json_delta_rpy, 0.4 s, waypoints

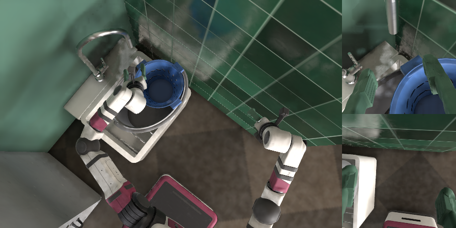R 602 38 807, 31 14 -94, -17 -96 -20, 100. L 488 566 678, 54 54 -64, 80 -57 20, 61. Camera 297 239 1917, 11 7 -99, 62 -79 1

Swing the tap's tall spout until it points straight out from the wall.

{"right": {"position": {"x": -0.3, "y": -0.1, "z": 0.1}}, "left": {"position": {"x": 46.1, "y": 62.5, "z": -13.6}, "rotation": {"roll": 15.6, "pitch": 2.3, "yaw": -7.3}, "grip": 0.55}}
